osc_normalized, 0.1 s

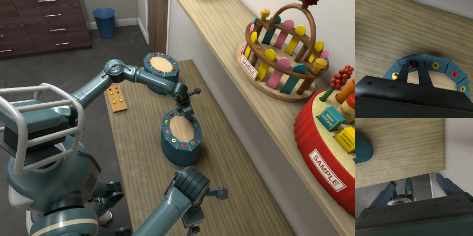R 385 -288 413, 0 0 -100, 0 -100 0, 110. L 624 203 176, 34 0 -94, 0 -100 0, 23. Base. Camera 263 -437 1080, 26 56 -79, 94 -33 7

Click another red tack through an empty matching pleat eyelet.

[0.000, 0.000, 0.000, 0.000, 0.000, 0.000, -1.00, 0.016, 0.007, 0.090, 0.000, 0.000, 0.000, 0.53, 0.000, 0.000, 0.000]
